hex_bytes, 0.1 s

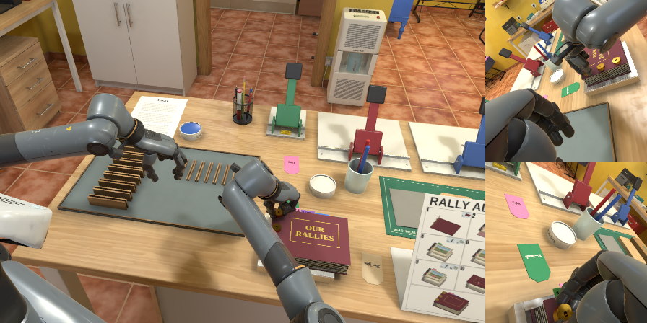R 119 778 689, -2 100 -1, 83 2 56, 16, tips 16 30 123, 25 63 124, 6 62 124, -13 41 58. L -179 645 688, -1 100 1, -94 0 -33, 37, tips 16 -20 123, 26 -74 125, 6 -73 124, -13 -40 66. Base. Camera 870, 2 65 76, 100 -3 0

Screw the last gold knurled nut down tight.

8047F87FF7F780497FD477FE7E180280081A80080081A8008008008008008008008008008009E0800800800800800800800800800800800800800800800
